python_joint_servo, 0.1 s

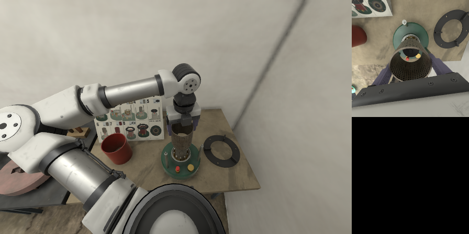R joints -65 107 67 134 63 94 94, 547 -39 289, 1 0 -100, 21 -98 0, 91. Torso joints 673. Base. Camera 251 -3 667, 70 -3 -71, -4 -100 0
arm.servo_j([-1.134, 1.865, 1.169, 2.341, 1.093, 1.638, 1.648])
arm.gripper.move(0.091)
torso.move(0.673)
base.move(0.000, 0.000, 0.000)

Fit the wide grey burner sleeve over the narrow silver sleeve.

arm.servo_j([-1.134, 1.853, 1.195, 2.356, 1.119, 1.623, 1.643])
arm.gripper.move(0.085)
